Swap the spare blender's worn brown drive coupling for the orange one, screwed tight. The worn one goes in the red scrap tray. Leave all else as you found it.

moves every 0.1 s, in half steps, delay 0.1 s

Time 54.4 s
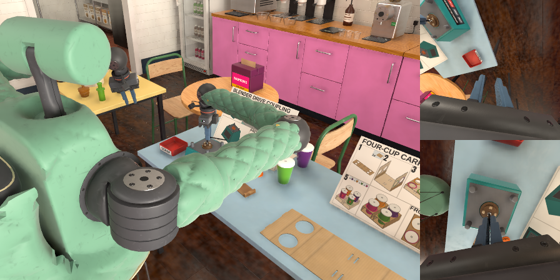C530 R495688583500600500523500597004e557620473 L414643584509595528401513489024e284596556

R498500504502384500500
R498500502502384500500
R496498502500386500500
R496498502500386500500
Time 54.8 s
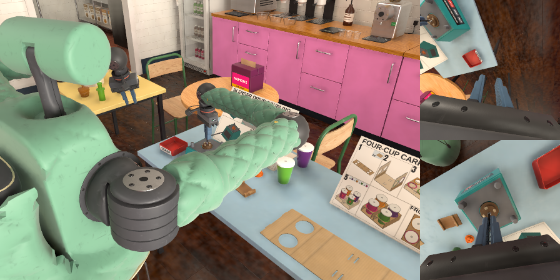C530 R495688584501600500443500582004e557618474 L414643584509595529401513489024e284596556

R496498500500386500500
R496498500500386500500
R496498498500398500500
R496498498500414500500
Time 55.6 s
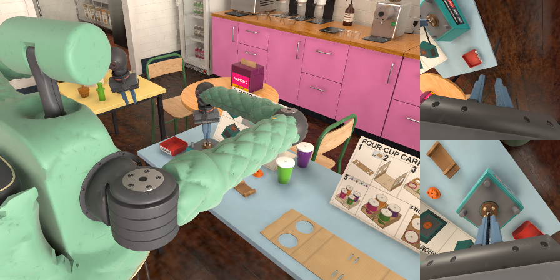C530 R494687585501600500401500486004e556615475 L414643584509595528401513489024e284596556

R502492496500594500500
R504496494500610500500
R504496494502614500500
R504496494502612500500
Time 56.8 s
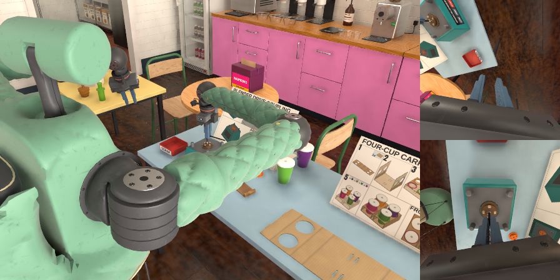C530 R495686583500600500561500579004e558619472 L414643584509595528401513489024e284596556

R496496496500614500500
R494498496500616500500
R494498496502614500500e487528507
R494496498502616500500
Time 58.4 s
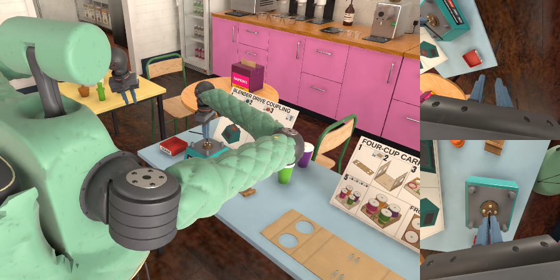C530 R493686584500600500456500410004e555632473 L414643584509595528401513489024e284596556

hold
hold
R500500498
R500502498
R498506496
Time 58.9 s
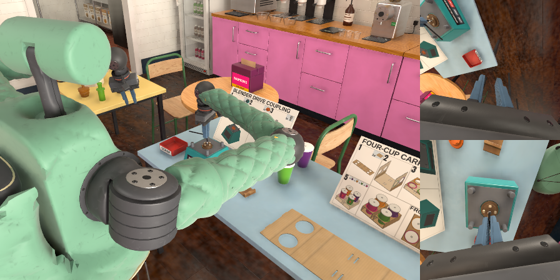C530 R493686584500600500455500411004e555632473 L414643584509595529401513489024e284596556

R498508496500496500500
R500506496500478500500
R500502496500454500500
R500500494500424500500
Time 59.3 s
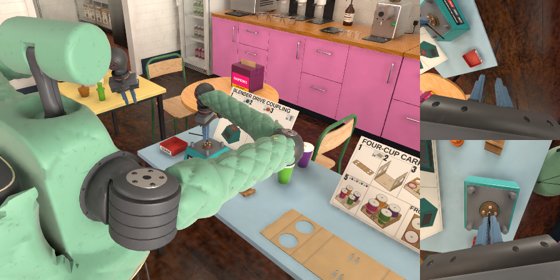C530 R493688584500600500461500408004e554632473 L414643584509595529401513489024e284596556

R500500494502400500500
R501500492502388500500
R503500492500386500500
R502500494500386500500
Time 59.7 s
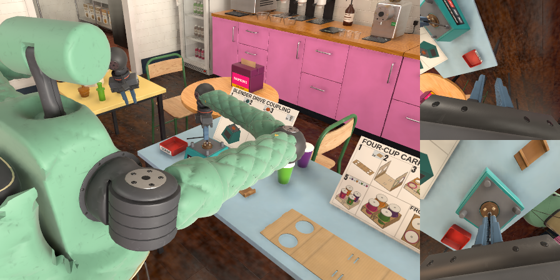C530 R493688583500600500525500403004e556629472 L414643584509595529401513489024e284596556

R504500494500384500500
R504500494502384500500
R506500496500384500500
R506500496500384500500
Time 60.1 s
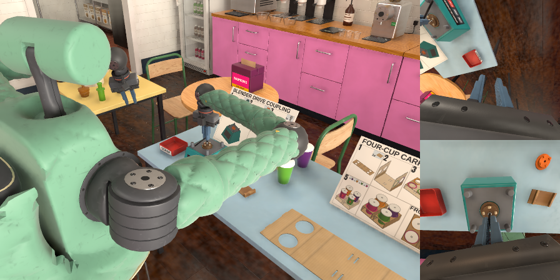C530 R493688582500600500588500452004e557626472 L414643584509595529401513489024e284596556

R506500498500384500500
R506500498502384500500
R506500500502384500500
R504500502502386500500
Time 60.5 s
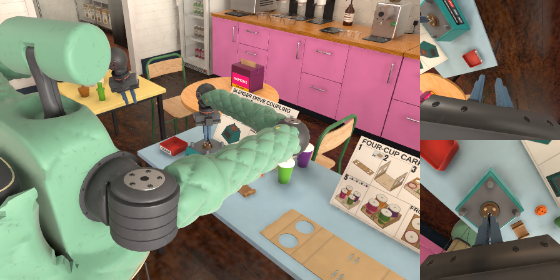C530 R494688582500600499594500533004e557622472 L414643584509595529401513489024e284596556

R504500502500384500500
R502500502500384500500
R502500502502386500500
R500500504502384500500
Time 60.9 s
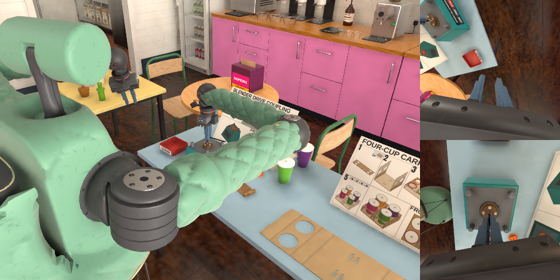C530 R495688583500600499540501592004e557620473 L414643584509595529401513489024e284596556

R500500504500386500500
R498500502500386500500
R498500502502386500500
R496500502502384500500
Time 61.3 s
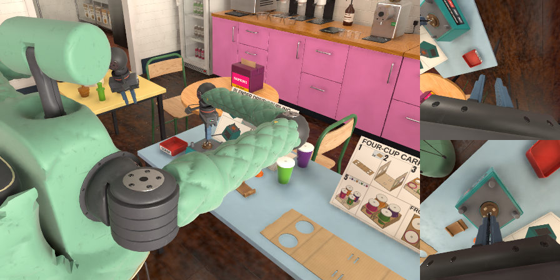C530 R495688584500600499460501592004e557618474 L414643584509595529401513489024e284596556

R496500502500384500500
R494500500500384500500
R494500500500388500500
R496500498500410500500
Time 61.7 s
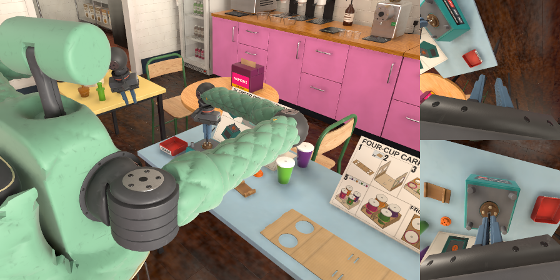C530 R494688584500600500405500531004e556616474 L414643584509595529401513489024e284596556

R496500498500436500500
R498500498500464500500
hold
hold
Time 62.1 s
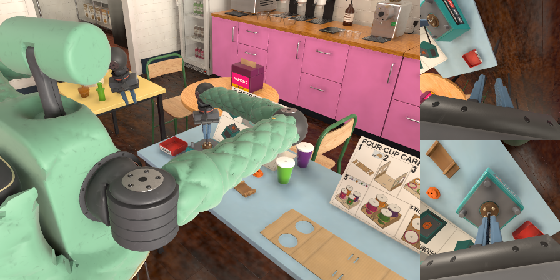C530 R494688585501600500402501483004e556615475 L414643584509595529401513489024e284596556

hold
R500496498
R500492498
R502480496504500500500 L504498496
R505466492506500500500 L510500497500498500500
R517450483516502497500 L526504496
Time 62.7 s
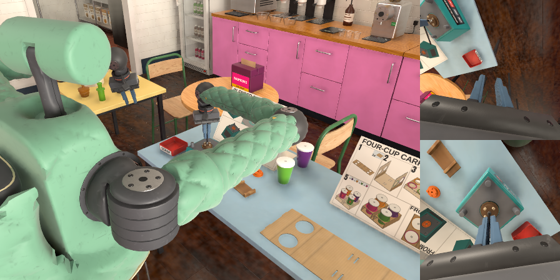C530 R494687585501600500402501482004e556615475 L415643584509595528401513489024e284596556

R530440472524504496500 L546510495498496498500
R549432457532508494500 L573514495498494496500
R564428443537512493500 L590516497496492496500e594448557
R575440429529514494500 L598514497494490496500e602446558
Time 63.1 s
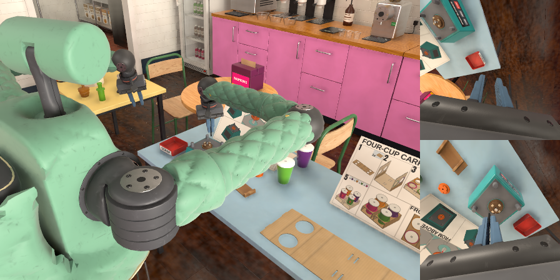C530 R500675580504599517401506485004e567608464 L424646584510596528402514486024e293590563

R582450420520514497500 L600512499494488496500e606450554
R584464414510514499500 L596510499492486493500e605462548
R587472408504516498500 L592510497492486493500e603468542
R585480408500516500500 L586510498492486495500e602474537
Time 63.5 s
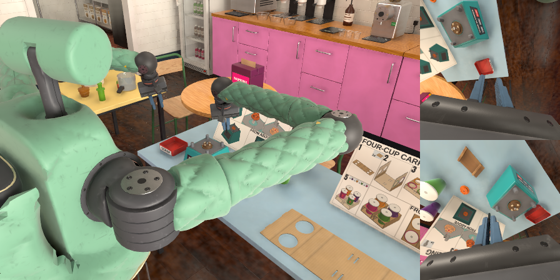C530 R517665564509594532401511497004e583603442 L445649584510596524404516477024e314580573

R589486404500516500500 L584514498492486497500e604480536
R589490406498516500500 L581518496492488497500e598488531
R591494406498516498500 L579522496492488495500e594494527
R589496406498514498500 L574528497492488495500
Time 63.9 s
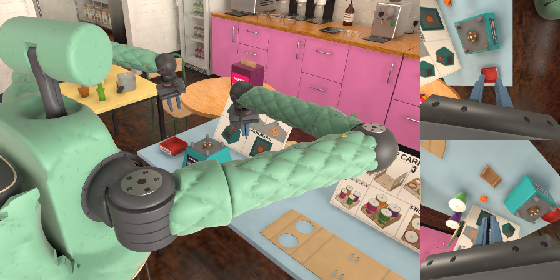C530 R536662545513594531401511509004e593601419 L463653585510598519407516467024e333575580

R589496404498514498500 L572534497492488497500
R589496404498514498500 L568540497492488499500
R587496408496514498500 L562548497492490501500
R585496408496512498500 L556560496490490503500e589524516
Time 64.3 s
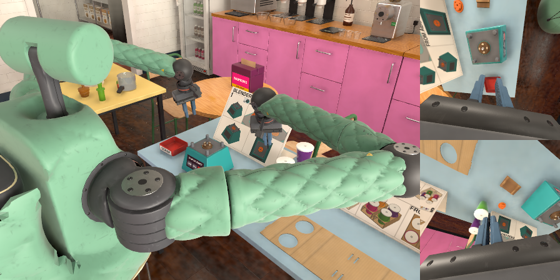C530 R554662526518594529403513519004e599601396 L478660585510598514411515458024e349575584

R583494412496510498500 L550564496490492505500e591524513
R572494421496508498500 L540568497489494507500
R565492429496506498500 L532570496487496507500
R552492444498504498500e498496446 L522564496489498507500
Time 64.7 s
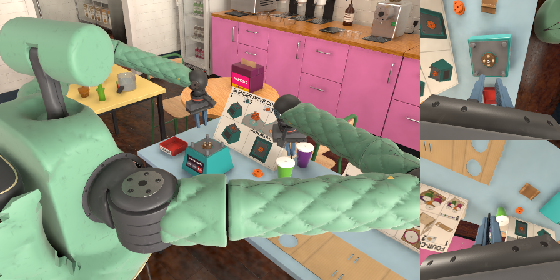C530 R572661508521595525404514526004e600601374 L489674584505600507413508451024e365580587

R539492457 L516556497494498506500
R524492470498502498500 L510538499496500504500
R513496481 L504522500496500502500
L500508500
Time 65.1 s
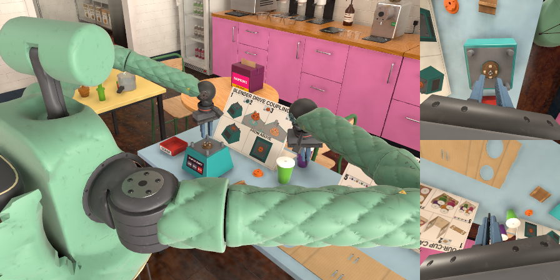C530 R581661498522595523405516528004e600600363 L494686584500600501414501450024e374586588

L498502498500500500500
hold
hold
hold
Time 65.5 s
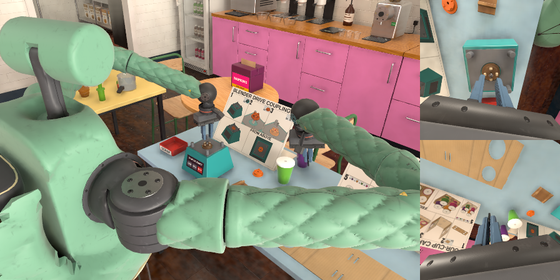C530 R582660497523595523405516528004e599600362 L494688584500600500414500450024e375587588

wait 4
R496496502 L494498502
L494498504
hold
R496496500
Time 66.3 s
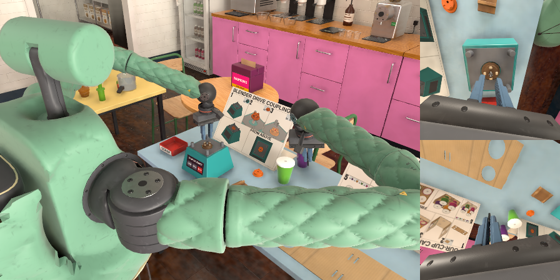C530 R582660498523595523405516528004e599600362 L494688584500600500414500450024e375587589

hold
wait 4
L496500498
L496506498
L498514498
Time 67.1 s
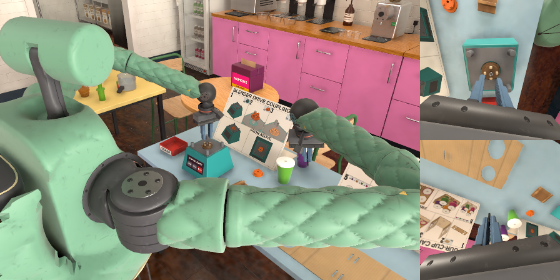C530 R582660498523595523405516528004e599600362 L494688584500600500414500450024e375587589

L498518496
L498520496e520514501
L498518498e518514501
L498510500e516512501
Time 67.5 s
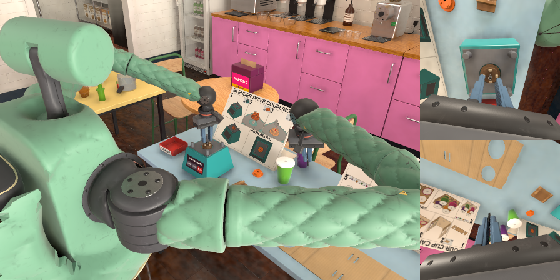C530 R582660498523595523405516528004e599600362 L494692584500600500414500450024e376589589

L496506500e512512501
Le516504499
hold
hold
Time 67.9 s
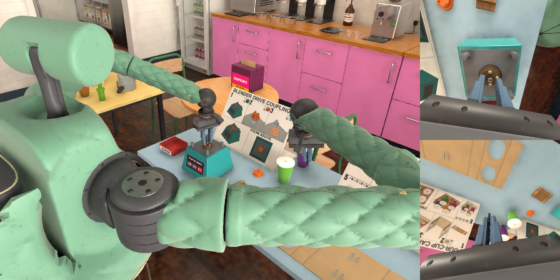C530 R582660498523595523405516528004e599600362 L494694584500600500414500450024e376589589

L498496498500500500476
hold
hold
hold
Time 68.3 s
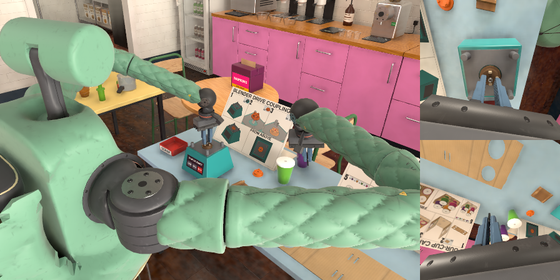C530 R582660498523595523405516528004e599600362 L494694584500600500414500450009e376589589

hold
hold
L496498500500478500500
L496498500500452500500
L496498498500424500500
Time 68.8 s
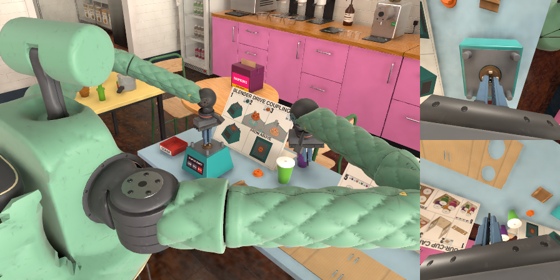C530 R582660498523595523405516528004e599600362 L494694584500600500419500441009e376589589

L496498498500402500500e512506501
L496498498500392500500
L496498498500386500500e516498499
L496498496500390500500
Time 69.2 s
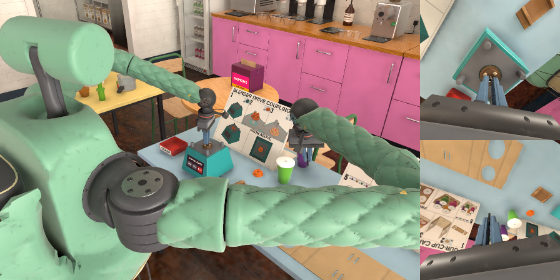C530 R582660498523595523405516528004e599600362 L493694583500600500477500403009e376589589

L496498496500388500500
L498498496500386500500e518500499
L498498496500386500500
L498498496500386500500
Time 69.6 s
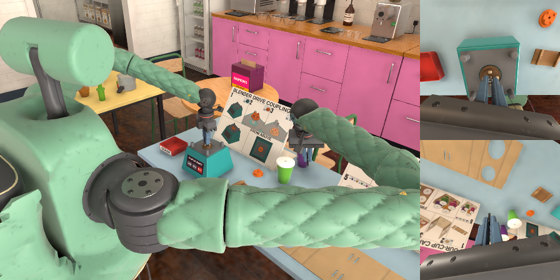C530 R582660498523595523405516528004e599600362 L493694583500600500556500417009e377587588

L500498496500390500500e518500499
L500496498500400500500
L500496498500416500500
L498494498500448500500
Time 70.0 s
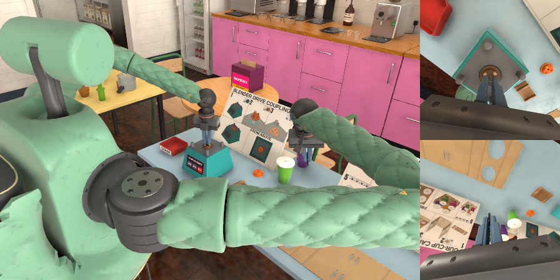C530 R582660498523595523405516528004e599600362 L494694582500600500597500476009e378585588

L498492498500476500500
hold
hold
hold
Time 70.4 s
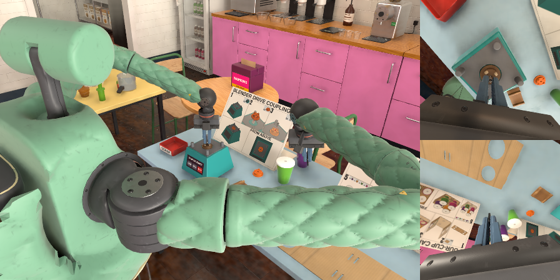C530 R582660498523595523405516528004e599600362 L494693582500600500600500494009e378585588

hold
L498494500
L498488500500502500500
L508478497500508500500e522494498
L523470494500516500500
L545464489500530500500
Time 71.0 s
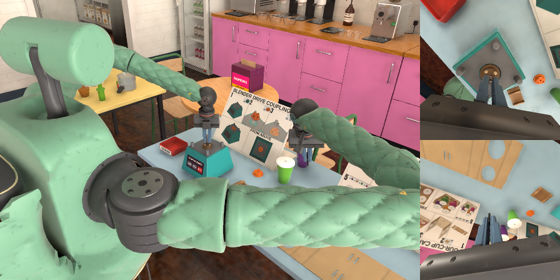C530 R582660498523595523405516528004e599600362 L495691582500600500600500491009e378584588

L563466487500542500500
L584478482500558500500
L594494479500566500500
L602510477500574498500e611530484
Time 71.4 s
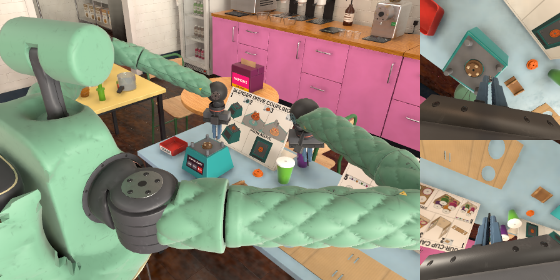C530 R582660498523595523405516528004e599600362 L507685580500600499593500463009e389583587

L600524479502572498500e610536480
L596538479502570498500e612550476
L592552479500566498500e612560472
L584564482500558498500e598568471
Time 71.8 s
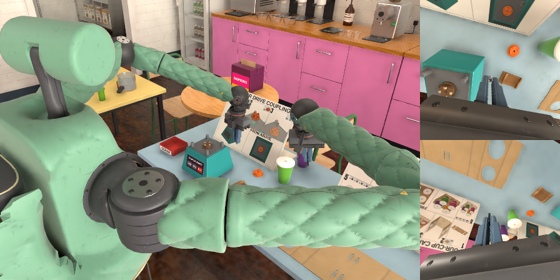C530 R582660498523595523405516528004e599600362 L529690575499600500562500421009e411588583

L573570485500550498500e593572469
L555576488500538498500
L543572491502528498500
L531564494502518498500
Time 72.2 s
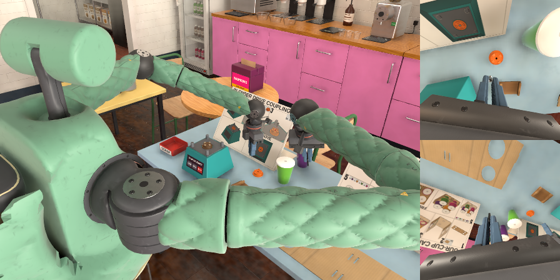C530 R582661498523595523405516528004e599600362 L545705572499600499529499404009e427600578

L520550495
L510534497500502498500
L504518498
hold
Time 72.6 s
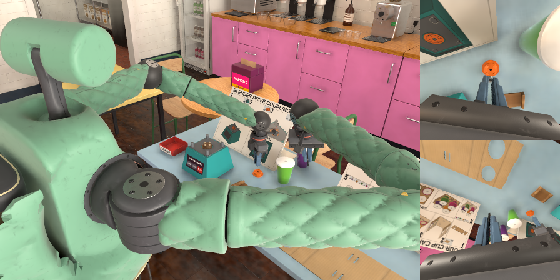C530 R582660498523595523405516528004e599600362 L551716571500600500521500402009e434608575

L496500500500500500500
hold
hold
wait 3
L498504502
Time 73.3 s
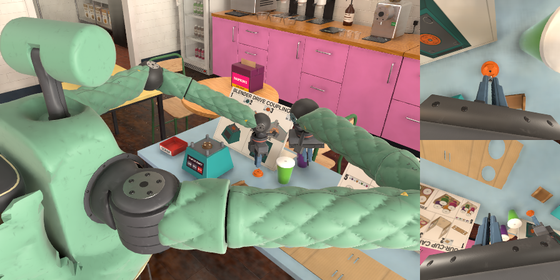C530 R582660498523595523405516528004e599600362 L551718571500600500521500402009e435609575

L500512502
L500520502
L502520502
L500520500
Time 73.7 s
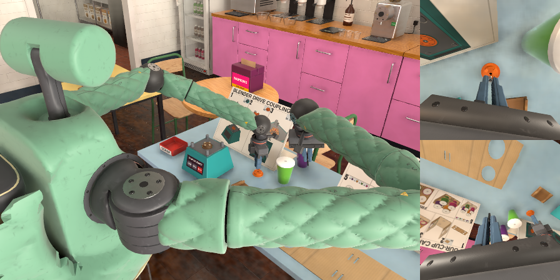C530 R582660498523595523405516528004e599600362 L551721571500600500521500402009e435611574

L498516498
L496512498
L498506500
L498502500
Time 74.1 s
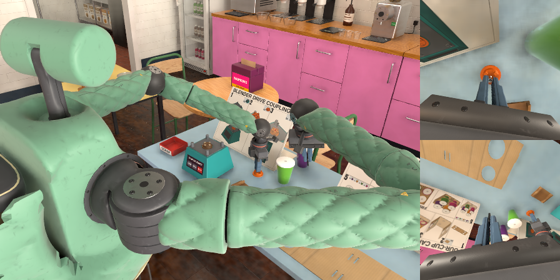C530 R582660498523595523405516528004e599600362 L552725571500600500521500402009e436614574

hold
hold
L498496500500500500515
L498496500500500500513
hold
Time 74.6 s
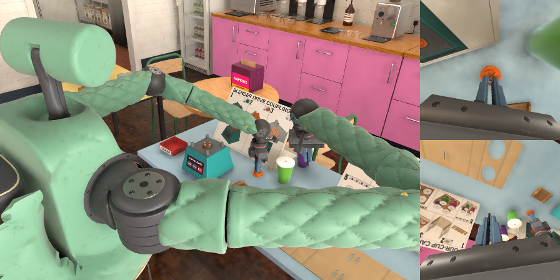C530 R582660498523595523405516528004e599600362 L552725572500600500521500402014e436614573

hold
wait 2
L496492500
L496486500
L492468499
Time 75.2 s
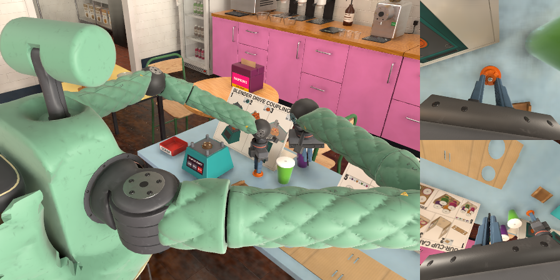C530 R582660498523595523405516528004e599600362 L552725571500600500521500402022e436614573

L486450501502498498536
L476428504502494496500
Re501506514 L464414505502490496500e471450516
L449402508504486494500
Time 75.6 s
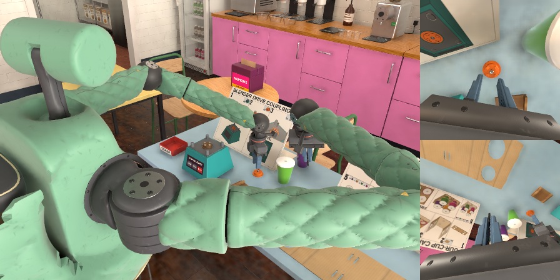C530 R582660498523595523405516528004e599600362 L549716572501600501523501403043e432608576

L439404510506482494500
L427408513509478493500
L419416514509474489500
L407430515507472486500
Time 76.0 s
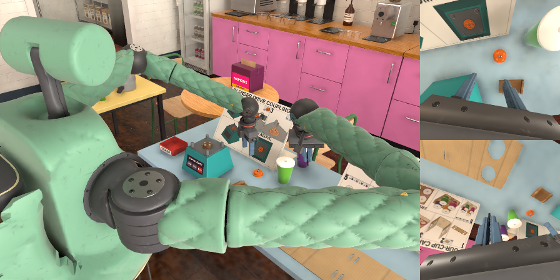C530 R582660498523595523405516528004e599600362 L538697574506600506535504406058e417592582

L403442517507470486500
L394456518509468485500e399472517
L392470518507468484500e399482513
L395486516505470484500e399498511
